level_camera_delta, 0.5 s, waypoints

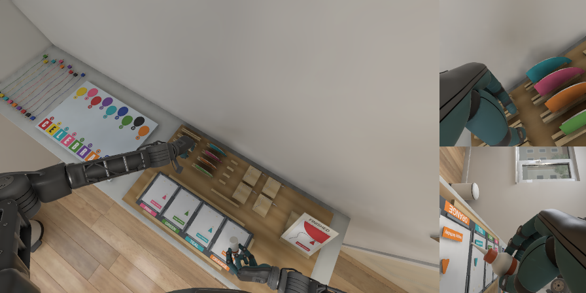R 59 758 -123, -45 55 70, -90 -25 -37, 27, tips 15 25 125, 24 67 126, 6 68 125, -11 43 55. L -140 768 268, 0 100 0, -55 0 -84, 13, tips 15 -27 124, 15 -66 125, 7 -44 74, -10 -40 66. Base. Head 3 69. Camera 874, 0 93 36, 100 0 0

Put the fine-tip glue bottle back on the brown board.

R522503477422548558485t501508499i499496499m500496499r500500500 L559510434500500500500i500500500m500500500r500500500 B500500500 E499500
